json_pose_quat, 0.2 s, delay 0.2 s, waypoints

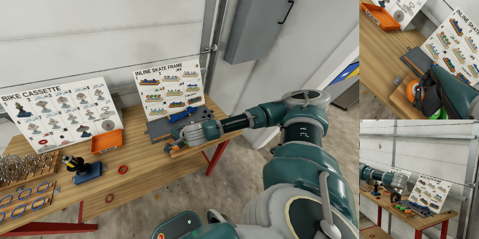R 425 -144 41, 0 0 -100, 99 17 0, 5, tips 17 32 106, 18 61 107, 6 43 74, -10 40 66, -22 39 60. Base. Head -23 48. Camera 125 -35 576, 62 -26 -74, -39 -92 0
{"arm": {"position": [0.425, -0.144, 0.041], "rotation": [0.000, -0.644, -0.765, -0.002], "gripper": 0.005, "thumb": [0.017, 0.032, 0.106], "index": [0.018, 0.061, 0.107], "middle": [0.006, 0.043, 0.074], "ring": [-0.010, 0.040, 0.066], "little": [-0.022, 0.039, 0.060]}, "base": [0.000, 0.000, 0.000], "head": [-0.396, 0.835]}

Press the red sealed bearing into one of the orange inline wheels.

{"arm": {"position": [0.425, -0.144, 0.040], "rotation": [0.000, -0.646, -0.763, 0.001], "index": [0.017, 0.061, 0.108], "middle": [0.006, 0.043, 0.075], "ring": [-0.010, 0.041, 0.066], "little": [-0.021, 0.039, 0.060]}, "head": [-0.394, 0.835]}
